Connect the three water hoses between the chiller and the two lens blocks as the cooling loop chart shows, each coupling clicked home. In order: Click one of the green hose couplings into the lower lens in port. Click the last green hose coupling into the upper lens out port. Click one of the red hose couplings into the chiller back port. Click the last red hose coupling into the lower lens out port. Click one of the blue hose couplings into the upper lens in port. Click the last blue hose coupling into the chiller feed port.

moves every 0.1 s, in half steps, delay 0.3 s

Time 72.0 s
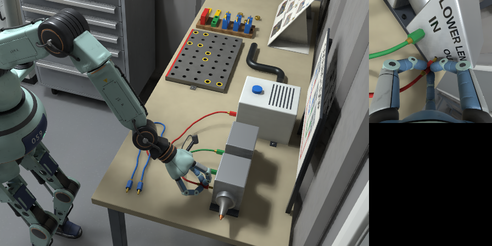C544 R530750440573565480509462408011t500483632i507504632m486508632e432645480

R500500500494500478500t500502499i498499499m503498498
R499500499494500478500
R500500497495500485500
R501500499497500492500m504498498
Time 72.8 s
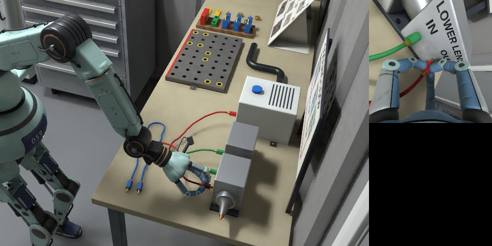C544 R531749439584550478502456410010t500483632i506503631m486508632e433648479

R506498497t500512492i489494491m515490489
R508498497t500514491i488493490m517489487
R513500495m517489486
R515500495i490494492
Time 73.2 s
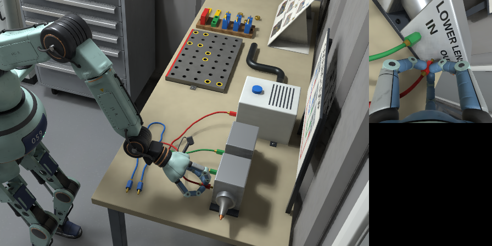C544 R531749439584550478502456410009t500483632i505503630m486508632e433648479

Rt500514490m518490485
R507498498i492495494
hold
hold
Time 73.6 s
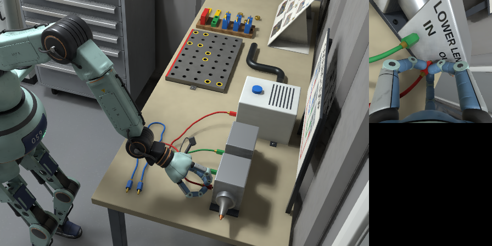C544 R533749439584550478502456410008t500483633i503501628m485507633e434649479

Rt500508495i496498498m510495493
R504498498t500500499i499500500m501500500
Rt500498500i502501500m498501500
R503502500t500496500i504502500m496502500
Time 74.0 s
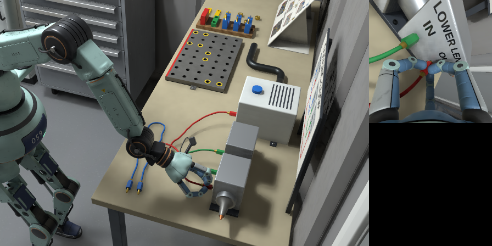C544 R533749439584550478502456410008t500483633i503501628m485507633e434649479

R493506504500502497500
R483510506498502493500m499500500
R482510505498502490500t500500499i505503501m501500500
R483512506498502490500t500508500i500501505m505498500
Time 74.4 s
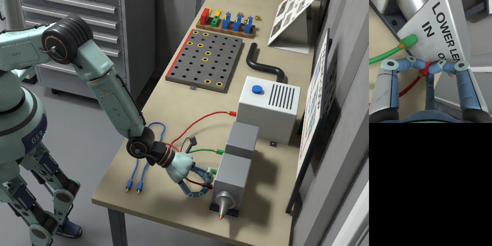C544 R533749439584549477502456410013t500480633i505502628m483508633e434649479

R483510506497502492500t500507500i504503505m505499500
R485510505498504493500t500506500i503502503m505498500
R492510503500502494500t500505500m505498500
Rt500505500m505497500
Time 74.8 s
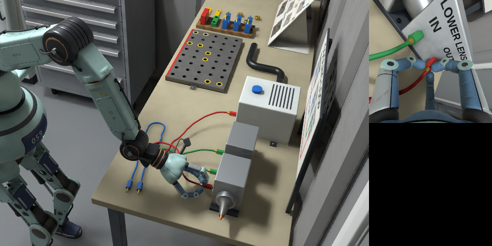C544 R529751440587543475497455411014t500483633i509505631m485508633e434650478

R501502499t500505500m505497500
Rt500500499m505497500
Rt500501499m501499499
R504502498t500504497i494496496m506497496
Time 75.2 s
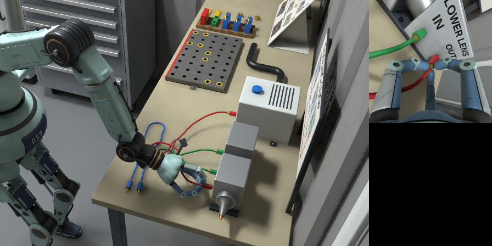C544 R528752440588540474495455411010t500489633i513508634m490506633e435651478

Rt500505497m506497495
hold
R503500500m505497496
R504496498
R504492498
R508492497i494496496
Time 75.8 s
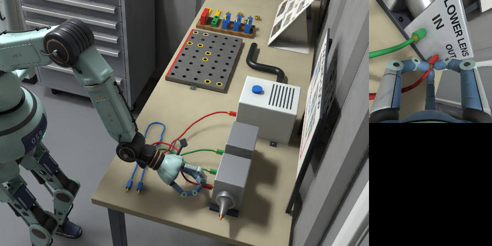C544 R528752440588540474495455411008t500489632i513508633m491505633e435651478

R513496495t500505498i494496496m506497496
R515498495t500505498i493496496m507496496
R520498494t500506498i493496496m508496496
R525500494t500506497i492495495m508495495
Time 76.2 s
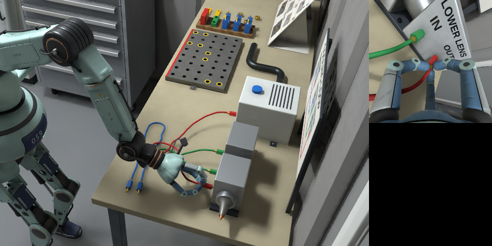C544 R528751440588540474495455411007t500489632i512507632m491505632e434651478

R530500492t500507497m509495495
R534500491i491495495m510495495
R538500489
Rt500509497i490494494m511494494
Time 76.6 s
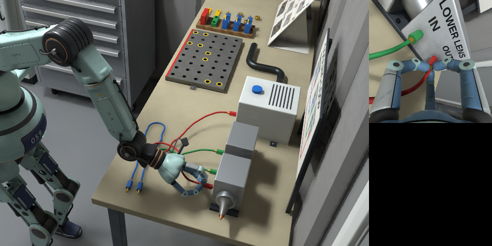C544 R529750440588541474495455411007t500489631i512507631m491505631e435651478

hold
R522502494t500510497i488493494m513494494
R510502498
R504502498t500511496i487493492m514493492
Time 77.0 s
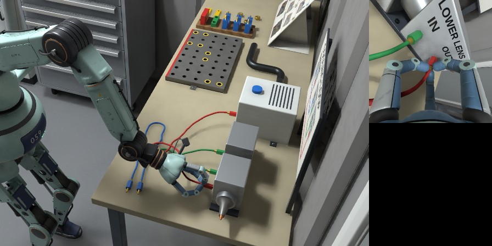C544 R529750440588541474495455411007t500489630i512507630m491504630e435652478

R503502500
R503500500t500511493i486492489m515492489
R503500500
Rt500512492i484490487m516491487
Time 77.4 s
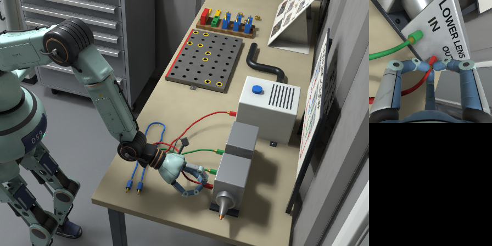C544 R529750440588540474495455411007t500489631i512507632m491505632e435651478

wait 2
R501500499
hold
R504500498t500511493i486491489m515491488
R508502497t500509494i487492490m513492490
R513500495t500510493i486491489m514492489
R520500494t500512492i484491488m516491487
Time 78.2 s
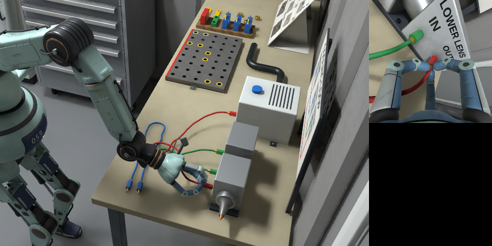C544 R528751440588540474495455411006t500490632i512507632m491505632e434651478

R524502492i484490487
R528502491m517491487
R535502489
R538502489
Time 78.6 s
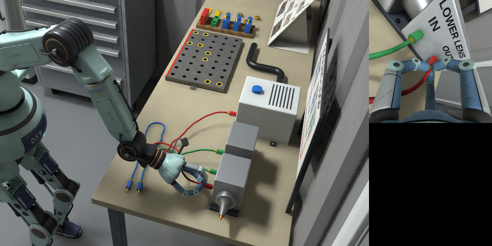C544 R529751440588540474495455411007t500489631i512507631m491505632e435651478

R535502489
R528498491
R515498495
R504500498
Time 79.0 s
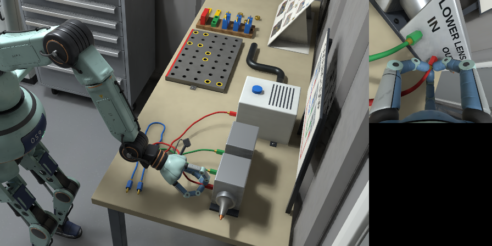C544 R530751439588541474495455411007t500489631i512506630m491504631e435652478

R497500500
R493500502
hold
R497500500t500511492i486492489m515492488
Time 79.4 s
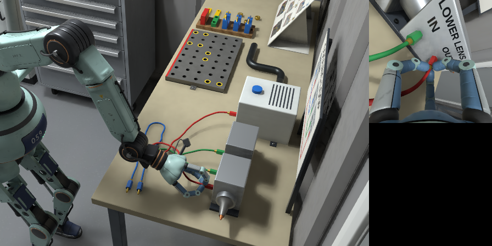C544 R530751439588540474495454411007t500489631i512506631m491504632e435652478

Rt500510493i490495493m513492489
R497500500t500510493i491495494m513492489
Rt500507495i494497497m510494493
Rt500505497i498499499m506496495
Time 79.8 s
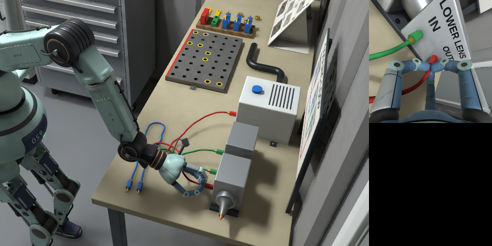C544 R529751440588540474495455411003t500490633i508505630m492505633e435651478

Rt500504498i499499500m505497497
R500500500t500500499i502501501m501499498
R501500499t500493499i507504502m494503499
Rt500488500i511506502m489506499
R499498501t500489500i510506502m489507500
Rm493504501
R497498500
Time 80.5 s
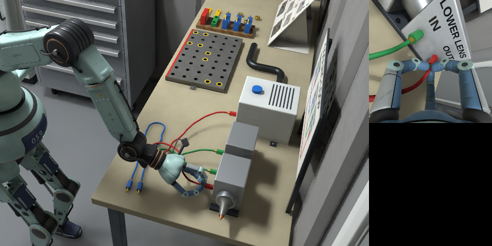C544 R529751440588540474495455411007t500488633i510506631m490505633e435651478

hold
hold
Rt500501500
hold
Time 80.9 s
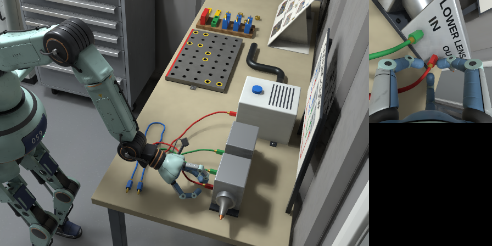C544 R529751440588540474495455411029t500477633i520511633m481511633e434651478

R499498501
R492490503
R480478506500502500500
R461466512501510501500
R445460520501522501500
R437464526504538501500
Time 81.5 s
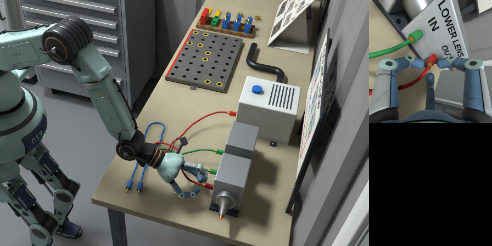C544 R527749440588540474495455411029t500478633i520511633m480511633e434650479

R436476527506552503500
R440486526503558506500
R444492524502560507500
R447496524504562507500
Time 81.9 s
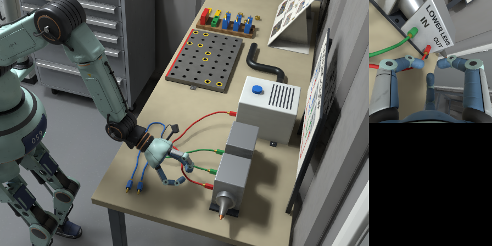C544 R515741444580542458477457413029t500478633i520512633m480511633e429639485

R450500521509560508500
R454502520512560508500
R455504518516558507500
R455510518520556505500
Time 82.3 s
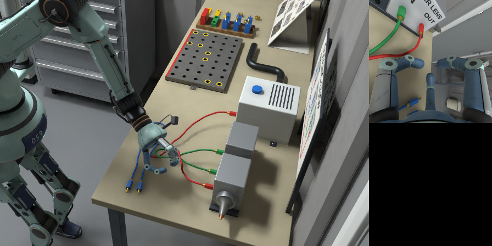C544 R502740448554547430444457429029t500478633i520512633m480511633e429633499

R457514517524556506500
R461522515527552506500
R465528514526546505500
R472532509520532505500
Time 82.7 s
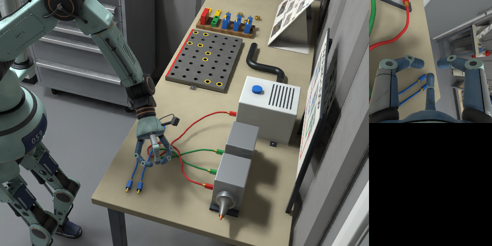C544 R491741451520558421421462453029t500478633i520512633m480511633e430633506

R480534506513520504500
R486528503
R492520503
R496512502
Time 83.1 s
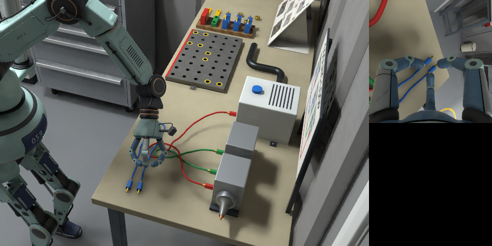C544 R483748454496570429411465471029t500478633i520512633m480511633e432635505

hold
hold
R500500500
hold
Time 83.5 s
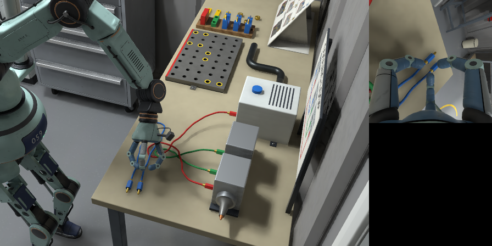C544 R481752454494571430410465473029t500478633i520512633m480511633e434637505

hold
R501500496500500492500
R501500490500500483500
R500500489496500475500
R501502490496502466500
R501504490496502463500
R501506490498500465500
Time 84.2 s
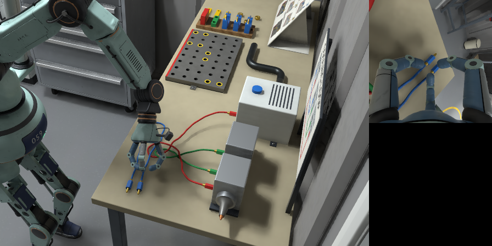C544 R482752453498571430408471473029t500478633i520512633m480511633e433636504

R501514490498500470500
R501518490498500476500
R503520494
R500520497500500494500
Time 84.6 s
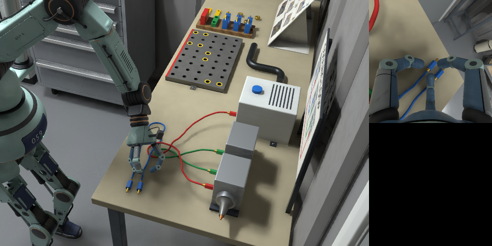C544 R483752451515568428404494474029t500478633i520512633m480511633e431634503

R493512499
R484504502500500500500
R477502503499500504500
R472504504500500508500
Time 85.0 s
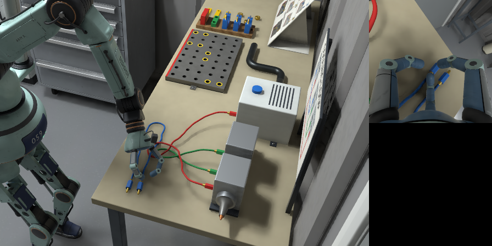C544 R483757449523565427403505474029t500478633i520512633m480511633e433637501

R476506502502500518500
R484506499502500530500
R498506490502500535500m499501500
R511506483504500537500m500501500
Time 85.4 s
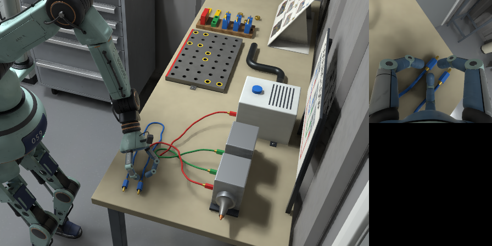C544 R478757450520566427403501474029t500478633i520512633m481511633e432636501

R514506480504500537500
R511506483504500534500
R507506490502500521500
hold
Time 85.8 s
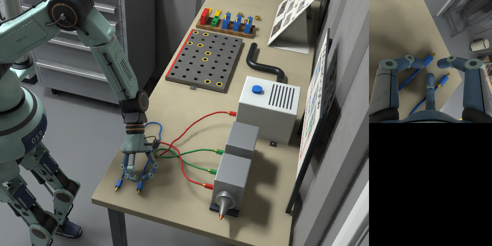C544 R477759448502570429406476474030t500478633i520512633m480512633e435639500

R499500499
hold
R501500499
hold
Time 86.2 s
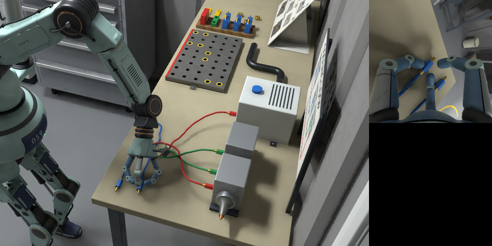C544 R478760446493571430410465474030t500478633i520512633m480512633e436642499

hold
hold
R501504501
R504510501501502501500t500505500i496497500m504497500
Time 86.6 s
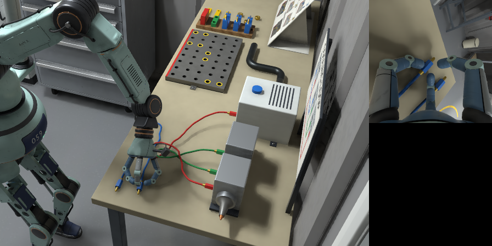C544 R478760446493571430410465474030t500478633i520512633m480512633e436642499

R504510501
R501506501500500500500t500505500i496497500m504497500
Rt500504500i495498500m505497500
R500502500t500504500i495498500m504497500
Rt500504500i495498500m505497500
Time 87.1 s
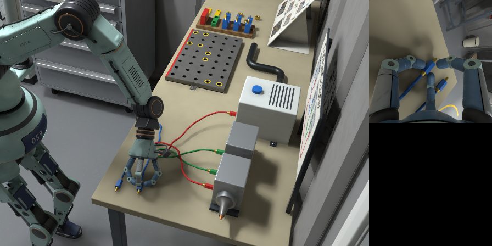C544 R479761446492571430410465474023t500481633i518510633m483510633e437644499

R500502500t500499499i495497500m500499499
Ri495497500
R500502500i495497500
R500502500i495497500
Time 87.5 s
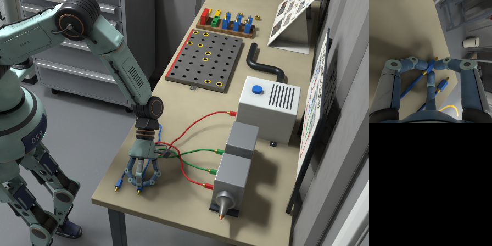C544 R479762446492571430410465474014t500485634i512507633m487509634e437644499

Rt500501500i499499499m501498499
Rt500504498i496497496m505497497
R500504500
Rt500504498i495497496m505496497
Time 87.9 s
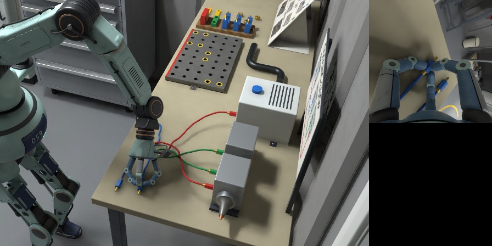C544 R479762446492571430410465474012t500484633i508505632m486509633e437644499

Rm506495496
R500500500i496498498
R501488501t500504497
R504472501500498497500i498500500m505496496
R504446504498490496500t500503498i500501501m504496497
R506426506496484493500
R507418507490480490500m504496496
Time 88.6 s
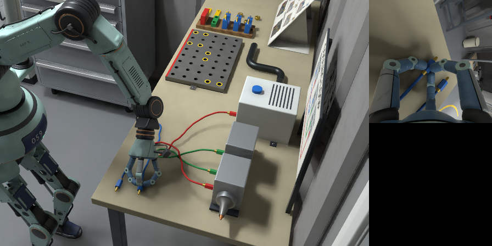C544 R479761446492571430410465474010t500484633i506504631m487509633e437643499

R507420507484476491500
R509426511480474489500
R515432517480474489500
R522440523481472491500
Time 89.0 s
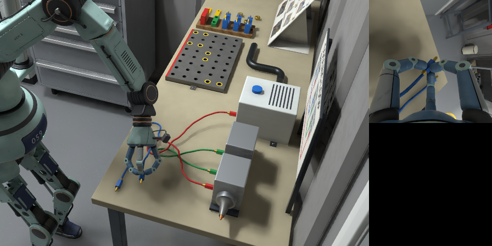C544 R481744447506568427412469464011t500484633i506504631m487509633e427629503

R530448529484468491500
R538462536490466493500
R542472540494466494500
R545484545497466497500t500504497i500499501m504495496
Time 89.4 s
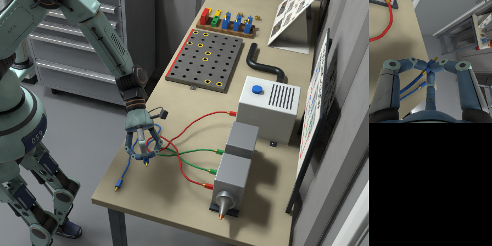C544 R486730451527556421419469450011t500484633i506504631m486508633e420622507

R548492548497464500500
R552500550499462501500
R552502550499462501500i499499500m505495496
R552504550500464503500t500505496m506495495
